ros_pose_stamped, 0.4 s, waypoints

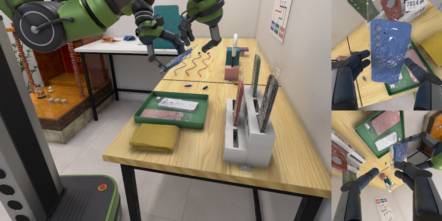R 638 -89 1081, -7 58 -81, -80 45 40, 34, tips 0 -26 145, 12 24 147, -12 24 147. L 566 14 1012, 64 -11 -76, -61 -66 -42, 76, tips 0 48 145, 12 -45 147, -12 -45 147. Base. Camera 568 -723 1203, -4 88 -47, 100 2 -4
right_pose: {position: {x: 0.6379, y: -0.0888, z: 1.0806}, orientation: {x: -0.435, y: 0.846, z: 0.289, w: 0.107}}
right_gripper: {position: 0.0338}
right_thumb: {thumb_x: 0.0000, thumb_y: -0.0265, thumb_z: 0.1454}
right_index: {index_x: 0.0115, index_y: 0.0245, index_z: 0.1468}
right_middle: {middle_x: -0.0115, middle_y: 0.0244, middle_z: 0.1467}
left_pose: {position: {x: 0.5662, y: 0.0136, z: 1.0119}, orientation: {x: -0.849, y: 0.399, z: -0.335, w: 0.093}}
left_gripper: {position: 0.0760}
left_thumb: {thumb_x: 0.0000, thumb_y: 0.0483, thumb_z: 0.1455}
left_index: {index_x: 0.0115, index_y: -0.0446, index_z: 0.1469}
left_middle: {middle_x: -0.0115, middle_y: -0.0448, middle_z: 0.1468}
base: {forward: 0.0000, left: 0.0000, turn_left: 0.000}

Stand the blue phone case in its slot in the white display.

right_pose: {position: {x: 0.6112, y: -0.0546, z: 1.0546}, orientation: {x: -0.429, y: 0.844, z: 0.306, w: 0.102}}
right_index: {index_x: 0.0115, index_y: 0.0240, index_z: 0.1468}
right_middle: {middle_x: -0.0115, middle_y: 0.0239, middle_z: 0.1468}
left_pose: {position: {x: 0.5673, y: 0.0143, z: 1.0137}, orientation: {x: -0.845, y: 0.402, z: -0.340, w: 0.097}}
left_gripper: {position: 0.0610}
left_thumb: {thumb_x: 0.0000, thumb_y: 0.0413, thumb_z: 0.1455}
left_index: {index_x: 0.0115, index_y: -0.0393, index_z: 0.1468}
left_middle: {middle_x: -0.0115, middle_y: -0.0392, middle_z: 0.1467}
base: {forward: 0.0002, left: 0.0000, turn_left: 0.000}
